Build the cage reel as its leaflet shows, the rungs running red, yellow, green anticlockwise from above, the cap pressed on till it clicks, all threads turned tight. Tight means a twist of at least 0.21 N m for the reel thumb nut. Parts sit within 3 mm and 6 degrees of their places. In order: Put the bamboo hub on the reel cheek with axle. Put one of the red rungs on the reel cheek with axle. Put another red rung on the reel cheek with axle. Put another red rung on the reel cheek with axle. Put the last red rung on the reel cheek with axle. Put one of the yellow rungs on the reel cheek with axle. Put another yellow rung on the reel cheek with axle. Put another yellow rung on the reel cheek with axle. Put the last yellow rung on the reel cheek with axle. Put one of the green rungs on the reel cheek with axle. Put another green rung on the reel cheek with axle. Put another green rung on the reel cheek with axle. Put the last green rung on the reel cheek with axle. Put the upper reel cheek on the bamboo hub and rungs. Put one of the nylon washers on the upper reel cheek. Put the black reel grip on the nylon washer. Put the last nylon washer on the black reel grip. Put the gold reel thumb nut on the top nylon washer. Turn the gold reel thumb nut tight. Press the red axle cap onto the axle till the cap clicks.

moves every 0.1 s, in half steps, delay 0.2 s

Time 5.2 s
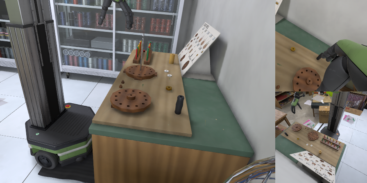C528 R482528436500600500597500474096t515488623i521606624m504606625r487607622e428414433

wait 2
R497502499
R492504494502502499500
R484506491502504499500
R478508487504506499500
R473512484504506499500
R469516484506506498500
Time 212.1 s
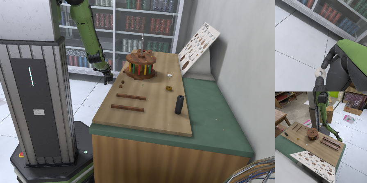C528 R452674606497600501527500596011t518528607i518563608m506545565r490542558e445585520

R500458500e500458500
R500456500e500458500
R500456500e500458500
R500458500e500458500
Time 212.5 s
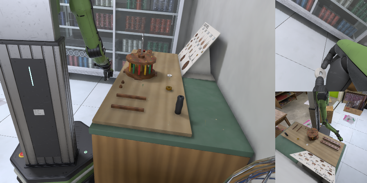C528 R452666606497600501527500596011t518528607i518563608m506545565r490542558e445576520

R500458500e500458500
R500458500e500458500
R500456500e500458500
R500458500e500458500
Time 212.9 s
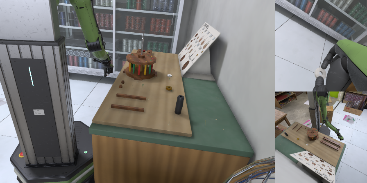C528 R452656606497600501527500596011t518528607i518563608m506545565r490542558e445567520

R500460500e499458503
R500458500e500458500
R498456501e499458498
R500458500e500458500
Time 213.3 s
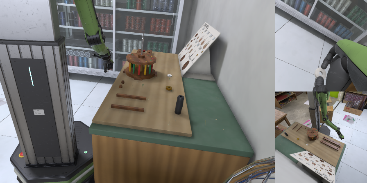C528 R452647606497600501527500596011t518528607i518563608m506545565r490542558e445558520

R500458500e500458500
R500458500e500458500
R500456500e499458498
R500458500e500458500
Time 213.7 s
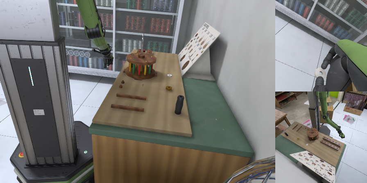C528 R452639606497600501527500596011t518528607i518563608m506545565r490542558e445551520

R500458500e500458500
R500458500e500458500
R500458500e500458500
R500458500e500458500
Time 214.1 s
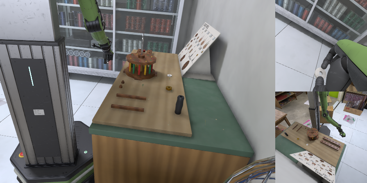C528 R452629606497600501527500596011t518528607i518563608m506545565r490542558e445540520

R500460500e499458503
R500466500e498456507
R500474500e497460510
R500482500e498474507
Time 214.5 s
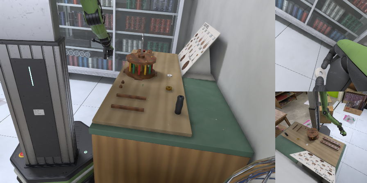C528 R452620606497600501527500596011t518528607i518563608m506545565r490542558e445530521

hold
hold
R498470501500502500500
R500442500
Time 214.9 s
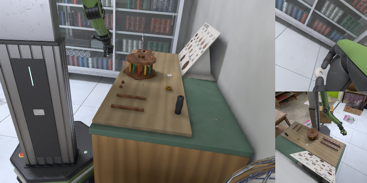C528 R452618606497600501527500596011t518528607i518563608m506545565r490542558e445527522

R501428497500504500500
R499428498500504500500
R498430501500504500500
R496430501500504500500
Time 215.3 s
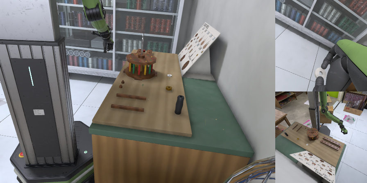C528 R452606606497600501529500596011t518528607i518563608m506545565r490542558e448528513

R485422501500500500500
R470416500499496498500
R455414499499492498500
R446416498500490500500
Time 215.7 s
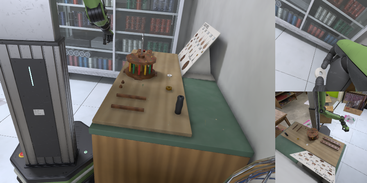C528 R450589606497600502530499595011t518528607i518563608m506545565r490542558e451528509

R444418497500488500500
R441418495500486500500
R440418494500486500500
R440418494498484501500
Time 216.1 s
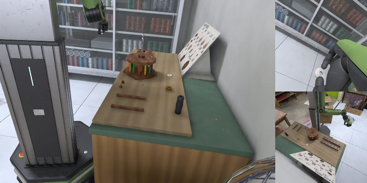C528 R440573606498600502524499597011t518528607i518563608m506545565r490542558e448529508

R441420495498484501500
R439420496498482501500
R443422495498482501500
R447426495498482501500
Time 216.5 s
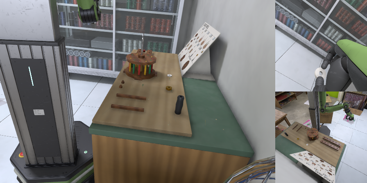C528 R427554604498600501511499599011t518528607i518563608m506545565r490542558e438530512

R458442496499486503500
R470458498501490502500
R485478499500494500500
hold
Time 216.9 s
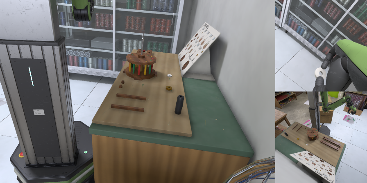C528 R417540603497600500499500600011t518528607i518563608m506545565r490542558e429529518

R498500501
hold
hold
R500500500500500500500
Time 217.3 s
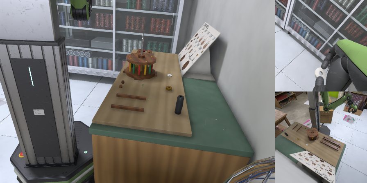C528 R416538603497600500497500600011t518528607i518563608m506545565r490542558e429529519

B500500498
R500500500 B500500493
B500500484
B500500475
B500500467
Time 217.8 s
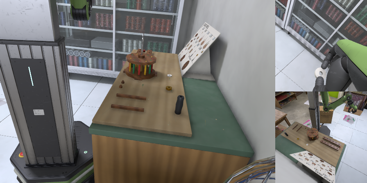C528 R417538603497600500499500600011t518528607i518563608m506545565r490542558e429529518

R502500499 B500500459
B500500452
B500500445
B500500439
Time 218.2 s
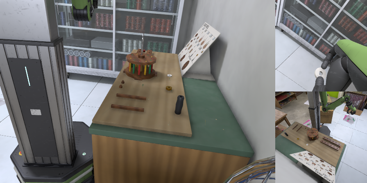C528 R430538599497600501509500600011t518528607i518563608m506545565r490542558e434529513

B500500434
R501498497 B500500429
B500500425
B500500421
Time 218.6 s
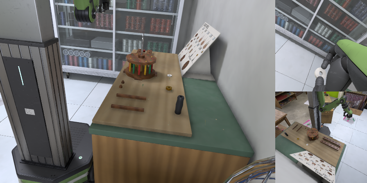C528 R452538589497600501528500596011t518528607i518563608m506545565r490542558e440529503

B500500418
B500500416
B500500415
B500500416
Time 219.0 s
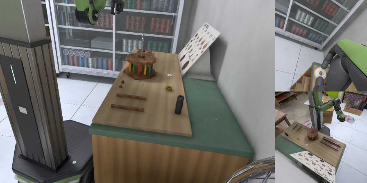C528 R476538571498600502550500587011t518528607i518563608m506545565r490542558e444529490

B500500418
B500500419
B501500421
B501500425
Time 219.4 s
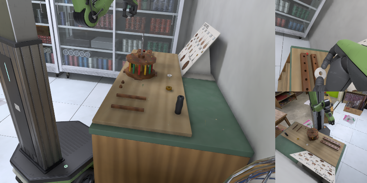C528 R496538546498600502569500572011t518528607i518563608m506545565r490542558e445529476

B500500429
B500500435
B500500441
R500500500 B500500447
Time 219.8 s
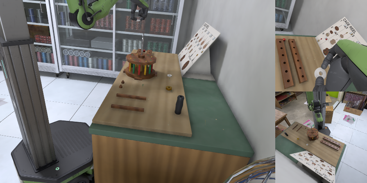C528 R508538521499600503584500555011t518528607i518563608m506545565r490542558e443529464

B500500454
B500500461
R501500502 B500500469
B500500477
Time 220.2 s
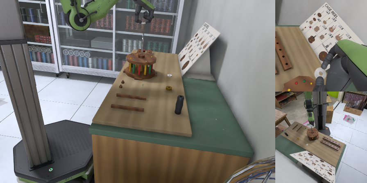C528 R513538502499600503591500542011t518528607i518563608m506545565r490542558e440529456

B500500485
R501500502
hold
hold
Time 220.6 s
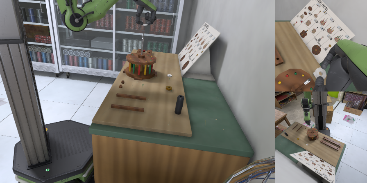C528 R515538494499600503593500536011t518528607i518563608m506545565r490542558e439529454

hold
hold
R496516506500498500500
R491534510500494500500
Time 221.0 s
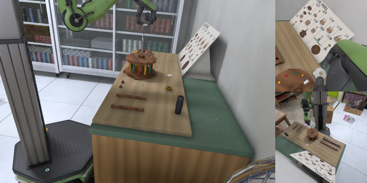C528 R515538495499600503593500536011t518528607i518563608m506545565r490542558e439529454

R491536510500494500500
R494528506
R498516505
R499506503
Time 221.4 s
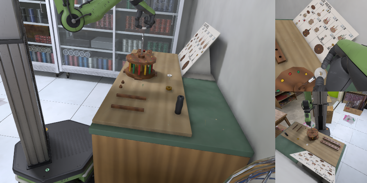C528 R513544496499600503592500539011t518528607i518563608m506545565r490542558e435530454

hold
hold
hold
R501506497501506504500
R503514497503510508500
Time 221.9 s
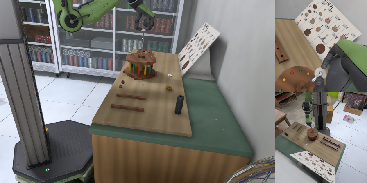C528 R513545497499600503592500539011t518528607i518563608m506545565r490542558e434530455

R501522497502508506500
R500522500
R500514500
R500504500
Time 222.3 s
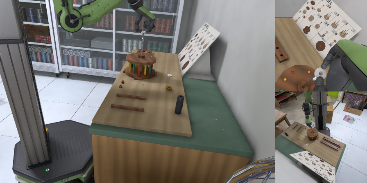C528 R513548496495600505594503535011t518528607i518563608m506545565r490542558e434530454

hold
hold
R500512500507512502500
R499524498514522504500
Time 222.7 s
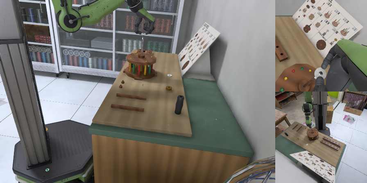C528 R513550496495600505594503534011t518528607i518563608m506545565r490542558e434530453

R499528496518528504500
R499528496518528504500
R499528498518526504500
R499530498518526502500
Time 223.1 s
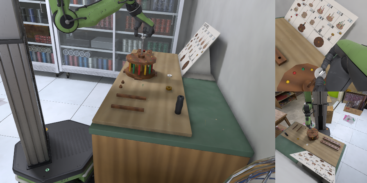C528 R513555496495598518599502517011t518528607i518563608m506545565r490542558e430531450

R499540498517522500500
R499550498515518499500
R499560498511512500500
R499562498506508500500
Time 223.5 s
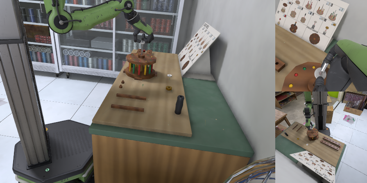C528 R513563497498595531600502501011t517528607i518563608m506545565r490542558e425531447

R499556498506506500500t500502498i500497499
R499544498
R499524498502502499500
R500508500
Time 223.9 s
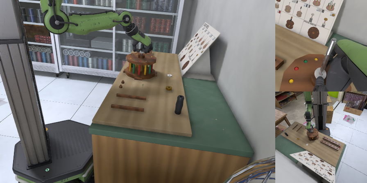C528 R513575497499594535600502496011t518528606i518564608m506545565r490542558e423531446

hold
hold
hold
Rt500501500i500499500
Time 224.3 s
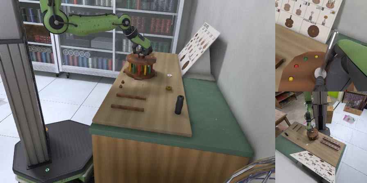C528 R513576497499593536600502496011t518528606i518564608m506545565r490542558e423531446

Rt500499500i500501500
Rt500497500i500502500
Rt500496500i500504500
Rt499494500i499508500m500500502r500500501
Ri499507499m500499505r500499504
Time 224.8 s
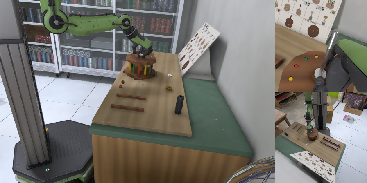C528 R513576497499593536600502496013t518526606i518565608m506545565r490542558e423531446

Rm500500506r500499505
Rm500500506r500499505
Rm500499505r500499504
Rr500499503
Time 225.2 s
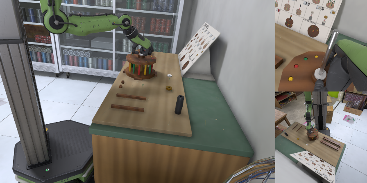C528 R513576497499593536600502496022t517521606i517572608m506544570r490541562e423531446

hold
Rr500500501
Rr500500501
hold
R499498498
R500494487500502500500
R500490477499504498500
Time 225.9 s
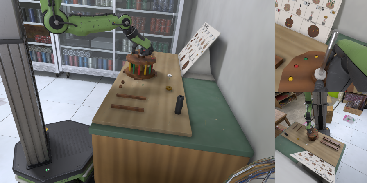C528 R513576497499593536600502496022t517521606i517573607m506543574r490540566e423531446

R498486471499506498500
R500486464497506499500
R508488444496512499500
R517490422496518501500
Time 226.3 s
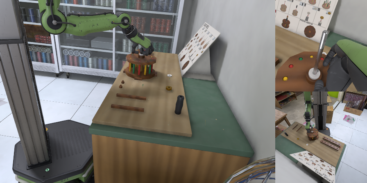C528 R513574492501594535600501493022t517521606i517573607m506543574r490540566e422531441

R528496405496524501500
R534500399494526500500
R539500395494526500500
R542500396492528501500
